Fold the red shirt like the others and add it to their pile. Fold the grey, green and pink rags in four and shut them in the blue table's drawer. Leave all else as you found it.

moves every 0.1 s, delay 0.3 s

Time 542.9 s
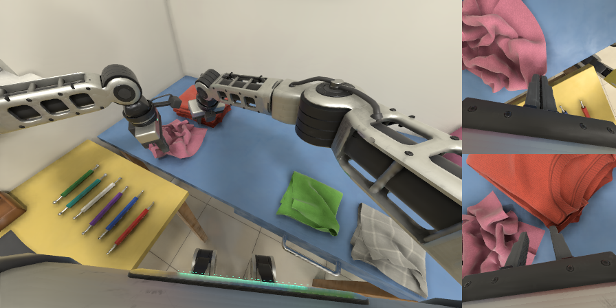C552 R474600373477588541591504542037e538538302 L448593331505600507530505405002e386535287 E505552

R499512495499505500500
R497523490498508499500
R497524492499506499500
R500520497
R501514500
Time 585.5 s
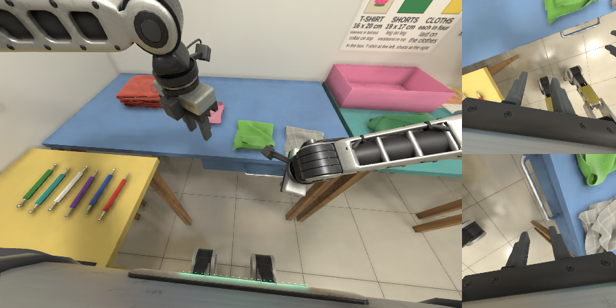C552 R542608313506592539528461588035e605528285 L481565320508599511579501439040e406509302 E505552

R488526515506490496500e482513511
R492516509504494498500
hold
hold
hold
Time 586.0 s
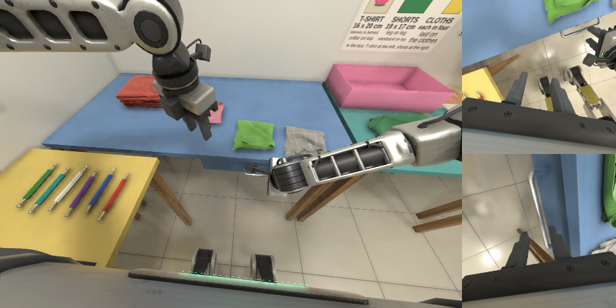C552 R535623322505587549509450586035e595537292 L481565320508599511579501439040e406509302 E505552

hold
hold
R501500501
R501500502
hold
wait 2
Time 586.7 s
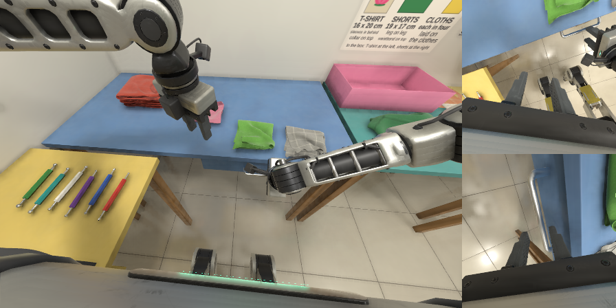C552 R535623322505587550508450586035e594538293 L481565320508599511579501439040e406509302 E505552

R501508505500500500497
R501517511
R501520513
R501518512
R501511507
R500504502
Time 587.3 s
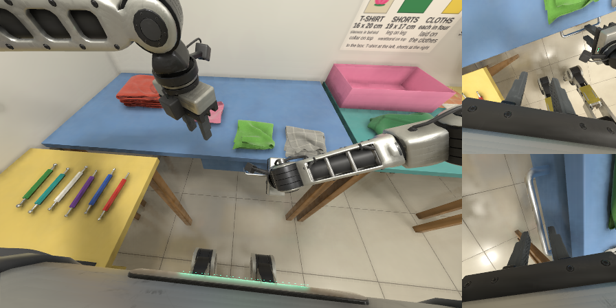C552 R535627325505587550508450586032e593540293 L481565320508599511579501439040e405509302 E505552

hold
R500499500500500500484
hold
hold
R500500500
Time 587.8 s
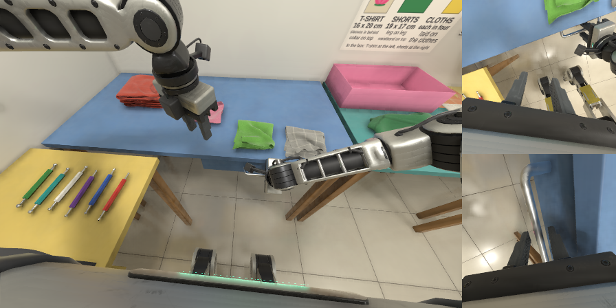C552 R536632328505587550508450586032e592543293 L481565320508599511579501439040e406509302 E505552

R500500500500500500484
hold
hold
hold
hold
